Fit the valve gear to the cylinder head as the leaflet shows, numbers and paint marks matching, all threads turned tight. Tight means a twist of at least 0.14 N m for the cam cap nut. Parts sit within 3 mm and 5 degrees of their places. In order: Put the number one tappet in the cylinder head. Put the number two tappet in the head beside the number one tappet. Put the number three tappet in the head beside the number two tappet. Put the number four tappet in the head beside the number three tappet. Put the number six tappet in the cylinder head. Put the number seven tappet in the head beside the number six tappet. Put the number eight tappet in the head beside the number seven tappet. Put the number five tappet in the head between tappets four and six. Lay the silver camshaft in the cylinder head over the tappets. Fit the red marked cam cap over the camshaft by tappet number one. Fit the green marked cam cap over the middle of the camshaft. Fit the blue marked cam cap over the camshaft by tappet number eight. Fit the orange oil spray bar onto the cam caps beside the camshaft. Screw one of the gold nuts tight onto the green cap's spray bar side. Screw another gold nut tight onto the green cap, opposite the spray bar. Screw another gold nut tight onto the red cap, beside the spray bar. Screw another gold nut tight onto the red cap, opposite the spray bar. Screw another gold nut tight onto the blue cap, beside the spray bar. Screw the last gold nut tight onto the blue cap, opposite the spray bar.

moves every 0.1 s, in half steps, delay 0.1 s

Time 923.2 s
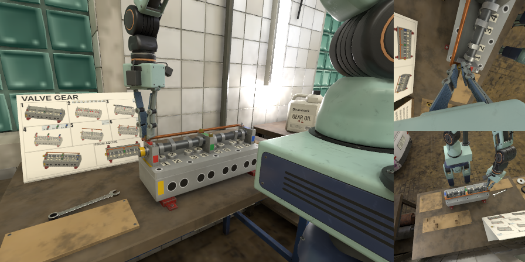C516 R462535388500600500585500448013e513410341

R499502497500616500500
R499502497500614500500
R499502497500608500510
R499502497500568500506
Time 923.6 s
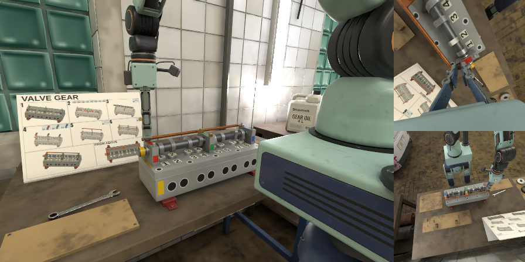C516 R462535387500600500515500401013e509412335

R500502500500524500500
hold
R500500500500492500500
R500500500500450500500
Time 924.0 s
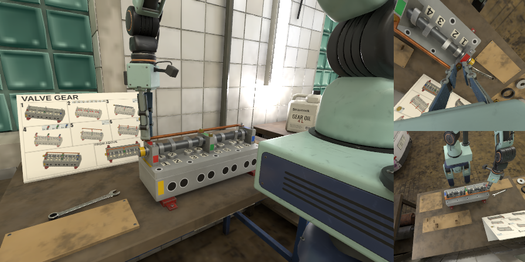C516 R462535387500600500496500400019e507413332

R500500500500408500500
R501498503500388500500
R500498500500384500500
R500500500500384500500e516492524
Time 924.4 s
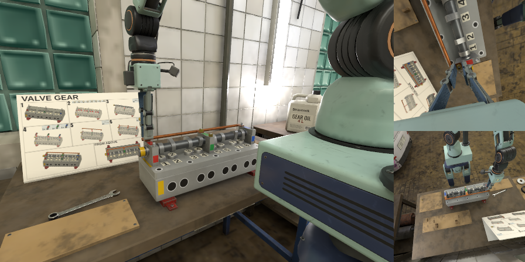C516 R462535387500600500560500420019e510411337

R500500500500386500500
R500500500500386500500
R500500500499386502500
R500500500499384502500
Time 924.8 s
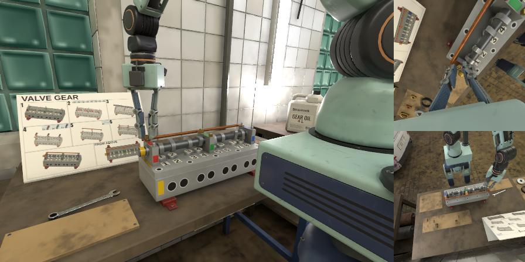C516 R462535387501600500599500483019e514410343

R500498500500384500500
R500500500500386500500
R500500500500386500500
R502500501500384500500
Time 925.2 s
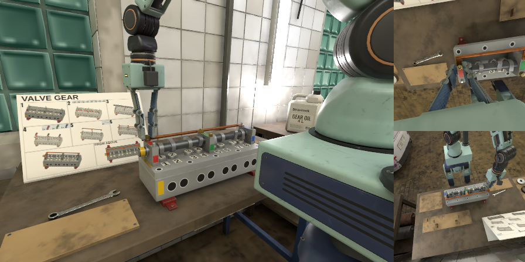C516 R461535387500600500569500572019e518409349

R500500500500384500500
R500500500500384500500
R500500500500386500500
R500500500500386500500
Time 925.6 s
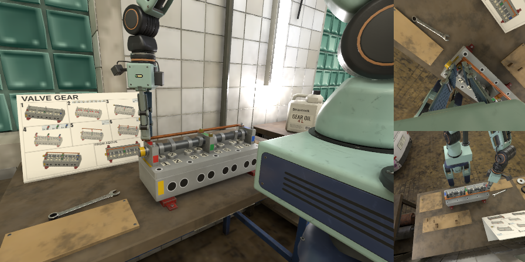C516 R462535387500600500489500599019e521408355

R500500500500384500500e511502522
R500500500500384500500
R500500500500386500500
R502500501500386500500
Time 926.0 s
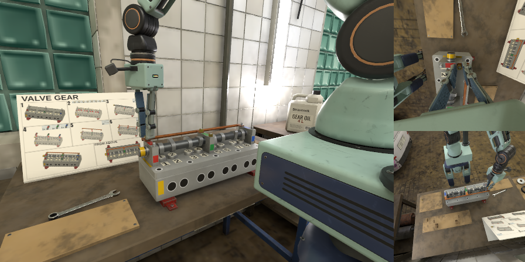C516 R461535387500600500423500564019e524409360

R500500500500384500500
R500500500500384500500
R500500500500392500489
R500500500500434500500
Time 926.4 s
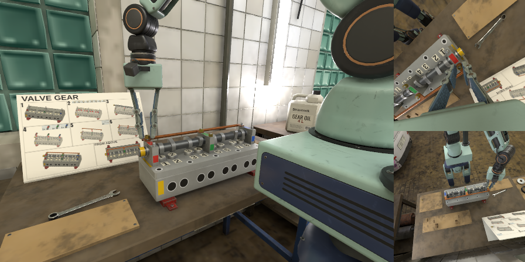C516 R462535387500600500404500472019e527410366

R500500500500476500500
hold
R500500500500510500500
R500500500500550500500
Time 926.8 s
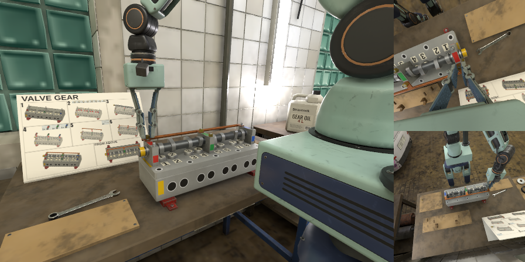C516 R462535387500600500411500454013e529410369

R500500500500592500500
R500500500500612500500
R500500500500616500500
R500500500500616500500
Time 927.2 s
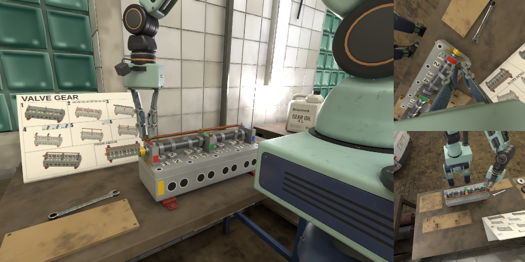C516 R461535387500600500402500520013e527409365

R500500500500616500500e481496466
R500500500500614500500
R500500500500614500500
R501500498500614500500
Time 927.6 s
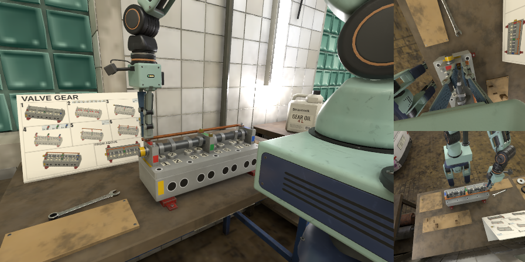C516 R461535387500600500453500588013e523409358

R501500498500614500500
R501500498498616499500
R501500498498616499500
R501500498500614500500
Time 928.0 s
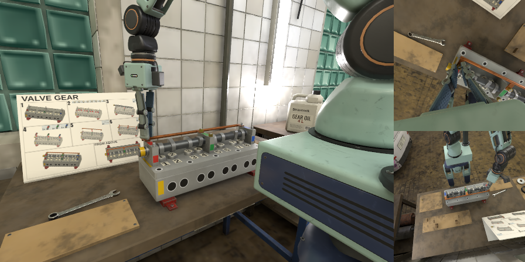C516 R461535387500600500537500593013e520408353

R501500498501616498500
R501500498498614499500
R501500498498616499500
R501500498500616500500e479506468
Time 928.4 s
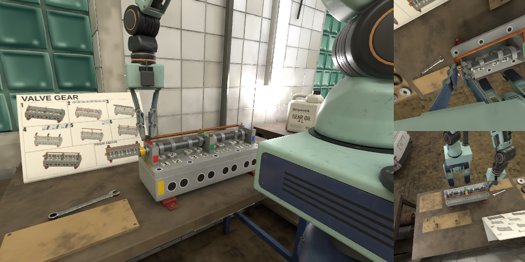C516 R462535388500600500591500542013e517409348

R501500498500614500500
R499500497500614500500
R499502497498616499500
R499502497498616499500
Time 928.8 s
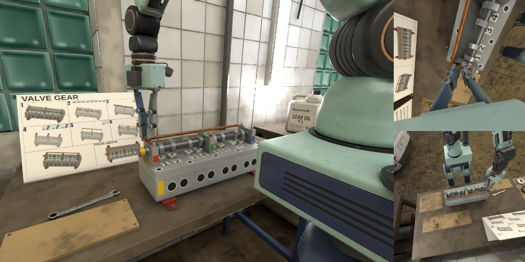C516 R462535388500600500590500457013e513410341

R499502497501616498500
R499502497501616498500
R499502497500608500510
R499502497500566500506
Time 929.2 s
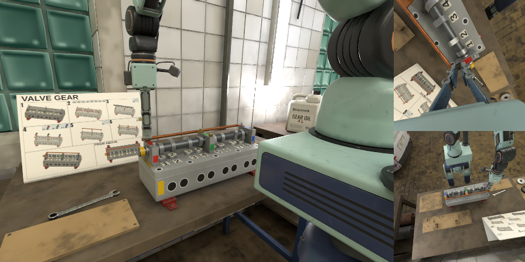C516 R462535387500600500514500401013e508412335

R499502497500522500500
R499500502
hold
hold
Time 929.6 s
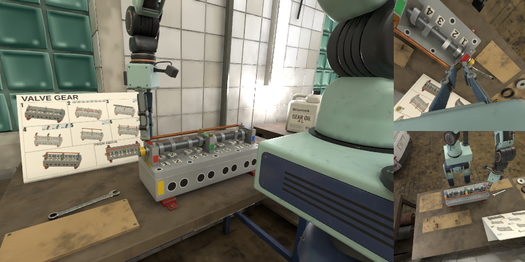C516 R462535387500600500495500400019e507413332

hold
R500500500500452500500
R500500500500404500500
R502500501500386500500e515490526
R500500500500384500500
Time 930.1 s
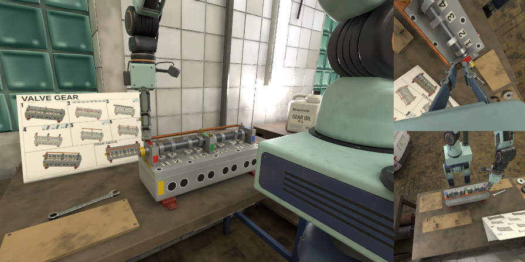C516 R461535387500600500530500405019e509412335

R500500500500382500500
R501500503500384500500
R502498501500384500500
R500500500500386500500
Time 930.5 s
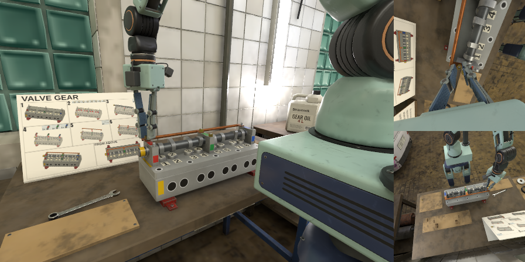C516 R462536387500600500593500462019e512410341

R500500500499386502500
R500500500499384502500
R500500500500386500500
R500500500500386500500
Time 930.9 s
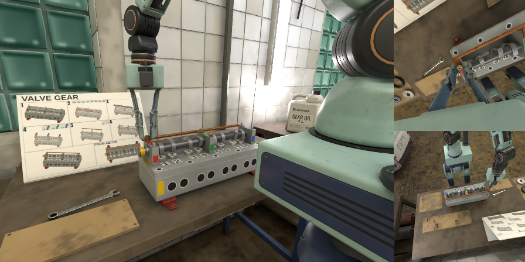C516 R462535387500600500589500546019e517409348

R500500500500386500500
R500500500500384500500
R500500500500384500500
R500500500500386500500
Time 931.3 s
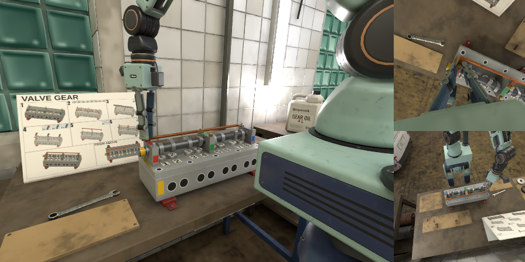C516 R462535387500600500521500598019e520408354

R500500500500384500500
R500500500500384500500e513502521
R500500500500384500500
R501500498500386500500
